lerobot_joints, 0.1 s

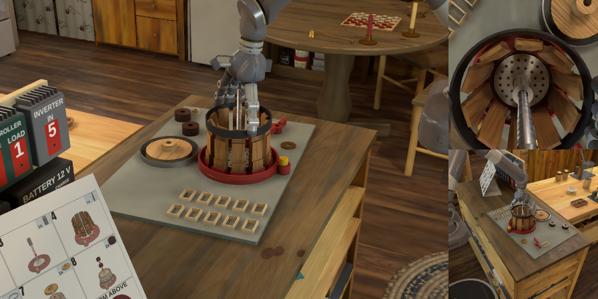R joints -37 38 -41 105 28 51 8, 623 75 167, 12 8 -99, 68 -74 2, 152, tips 0 -99 173, 30 90 178, 0 95 176, -30 91 177. Torso joints 841. Base. Camera 78 1393 806, 36 -81 -46, -91 -41 1
{"j1.pos": -37.4, "j2.pos": 38.3, "j3.pos": -40.6, "j4.pos": 105.5, "j5.pos": 28.4, "j6.pos": 51.1, "j7.pos": 8.1, "grip.pos": 100, "thumb_x.pos": 0.0, "thumb_y.pos": -98.6, "thumb_z.pos": 172.8, "index_x.pos": 30.3, "index_y.pos": 90.3, "index_z.pos": 178.0, "middle_x.pos": 0.0, "middle_y.pos": 95.1, "middle_z.pos": 175.8, "ring_x.pos": -30.3, "ring_y.pos": 91.1, "ring_z.pos": 177.5, "t1.pos": 840.8, "forward.pos": 0.0, "left.pos": 0.0, "turn_left.pos": 0.0}

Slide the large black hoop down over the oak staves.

{"j1.pos": -39.1, "j2.pos": 40.2, "j3.pos": -41.3, "j4.pos": 104.7, "j5.pos": 27.2, "j6.pos": 50.6, "j7.pos": 10.5, "grip.pos": 100, "thumb_x.pos": 0.0, "thumb_y.pos": -57.5, "thumb_z.pos": 184.8, "index_x.pos": 30.3, "index_y.pos": 72.4, "index_z.pos": 183.7, "middle_x.pos": 0.0, "middle_y.pos": 68.2, "middle_z.pos": 184.4, "ring_x.pos": -30.3, "ring_y.pos": 70.6, "ring_z.pos": 184.0, "t1.pos": 841.0, "forward.pos": 0.0, "left.pos": 0.0, "turn_left.pos": 0.0}
